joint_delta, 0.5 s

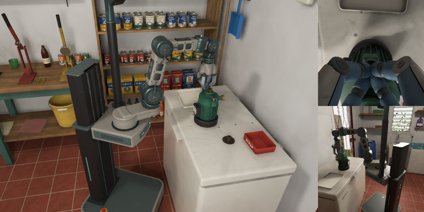R joints -45 8 6 95 -2 79 52, 458 332 216, 0 0 -100, 97 -23 0, 1, tips 0 -10 156, 12 0 157, 0 10 156, -12 0 157. Torso joints 581. Base. Camera 589 -1018 927, -25 80 -54, 95 31 1

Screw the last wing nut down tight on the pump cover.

R414623507491500496999499t500529477i456500460m500459461r544500459
